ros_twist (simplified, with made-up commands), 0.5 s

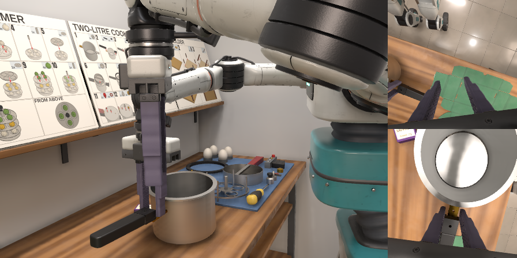R 485 103 107, 0 4 -100, -97 23 1, 33. L 379 331 270, 1 0 -100, -26 97 0, 55. Base. Camera 194 789 412, 26 -95 -16, -97 -26 -3

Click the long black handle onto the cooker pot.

right_twist: {linear: {x: -0.002, y: 0.000, z: 0.088}, angular: {x: 0.00, y: 0.00, z: 0.00}}
right_gripper: {position: 0.000}
left_twist: {linear: {x: 0.000, y: 0.000, z: 0.000}, angular: {x: 0.00, y: 0.00, z: 0.00}}
left_gripper: {position: 0.055}
cmd_vel: {linear: {x: 0.000, y: 0.000}, angular: {z: -0.002}}
